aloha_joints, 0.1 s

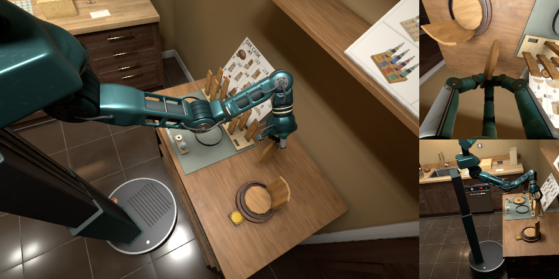R joints 33 57 69 -47 -109 -97, 533 -395 302, 22 -22 -95, 68 73 -2, 4, tips 0 -16 152, 7 4 148, -6 4 148. Torso joints 811. Base. Camera 34 -405 925, 43 26 -86, 68 -72 12
[0.574, 1.002, 1.211, -0.817, -1.908, -1.693, 0.03, 0.000, -0.016, 0.152, 0.007, 0.004, 0.148, -0.006, 0.004, 0.148, 0.811, 0.000, 0.000, 0.000]

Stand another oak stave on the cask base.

[0.640, 0.987, 1.086, -0.836, -1.912, -1.470, 0.02, 0.000, 0.017, 0.130, 0.000, -0.014, 0.139, -0.001, -0.013, 0.141, 0.812, 0.000, 0.000, 0.000]
